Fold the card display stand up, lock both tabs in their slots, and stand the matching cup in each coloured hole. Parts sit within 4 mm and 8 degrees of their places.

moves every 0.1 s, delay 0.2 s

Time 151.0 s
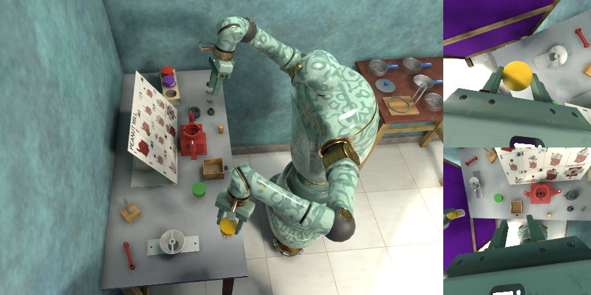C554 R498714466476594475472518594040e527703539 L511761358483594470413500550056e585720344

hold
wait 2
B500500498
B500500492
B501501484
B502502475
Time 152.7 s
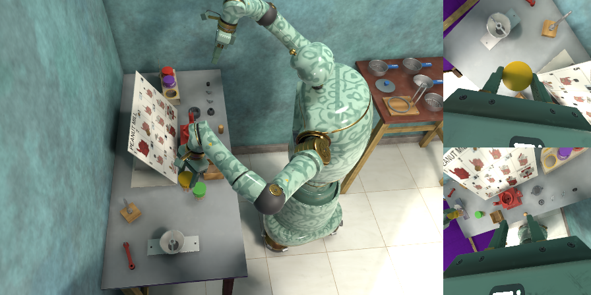C554 R500714512468594485508518598040e551703566 L471762406474594479438500578056e539720364

B505504418
B505504417
L501499500 B505504418
B505503419
B505503422
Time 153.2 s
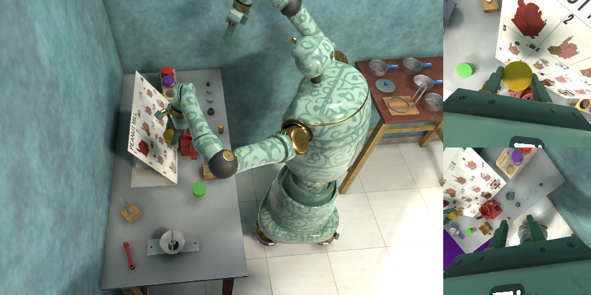C554 R514714547465594495537518591040e579703583 L455762455468594488464500593056e506720393

B505503426
B505503430
B504503434
B504503440
B503503447
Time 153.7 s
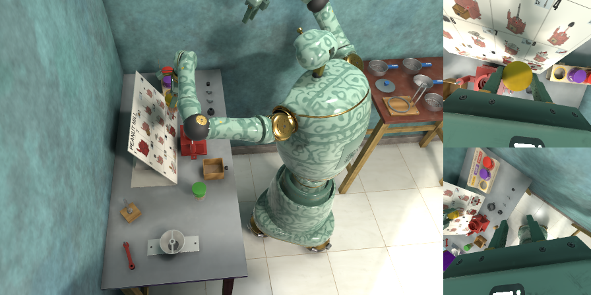C554 R535714574465594505561518577040e609703591 L453762502466594497492500600056e485720430

B503502454
B502502461
B502502469
B501501478
B501500486
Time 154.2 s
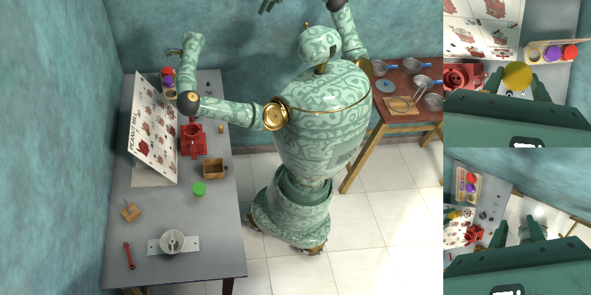C554 R553714587467594511574518564040e629703591 L459762532466594503510500599056e477720456

hold
hold
hold
hold
hold
